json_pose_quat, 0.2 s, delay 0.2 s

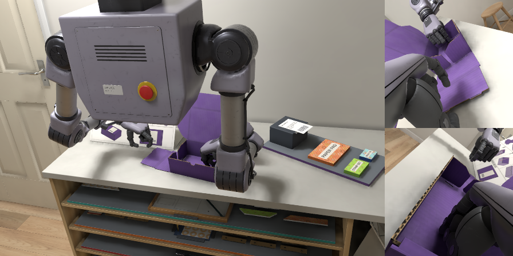R 344 -44 16, 1 9 -100, 19 98 9, 0, tips 21 44 81, 20 46 124, 5 44 74, -11 40 66, -27 37 59. L 401 256 46, 3 -20 -98, 3 98 -19, 27, tips 15 -17 108, 24 -76 110, 5 -44 75, -11 -40 66, -27 -37 60. Base. Camera -794 -419 829, 83 31 -47, 31 -95 -9
{"right": {"position": [0.344, -0.044, 0.016], "rotation": [0.001, 0.094, 0.994, 0.046], "gripper": 0.000, "thumb": [0.021, 0.044, 0.081], "index": [0.020, 0.046, 0.124], "middle": [0.005, 0.044, 0.074], "ring": [-0.011, 0.040, 0.066], "little": [-0.027, 0.037, 0.059]}, "left": {"position": [0.401, 0.256, 0.046], "rotation": [0.018, 0.016, 0.995, -0.098], "gripper": 0.027, "thumb": [0.015, -0.017, 0.108], "index": [0.024, -0.076, 0.110], "middle": [0.005, -0.044, 0.075], "ring": [-0.011, -0.040, 0.066], "little": [-0.027, -0.037, 0.060]}, "base": [0.000, 0.000, 0.000]}

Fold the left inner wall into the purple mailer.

{"right": {"position": [0.342, -0.041, 0.004], "rotation": [0.003, 0.095, 0.995, 0.043], "thumb": [0.022, 0.045, 0.081], "index": [0.022, 0.071, 0.129]}, "left": {"position": [0.405, 0.222, 0.014], "rotation": [0.037, -0.005, 0.996, -0.087], "thumb": [0.016, -0.018, 0.108], "index": [0.024, -0.076, 0.109], "middle": [0.005, -0.043, 0.074], "ring": [-0.011, -0.039, 0.066], "little": [-0.026, -0.037, 0.060]}}
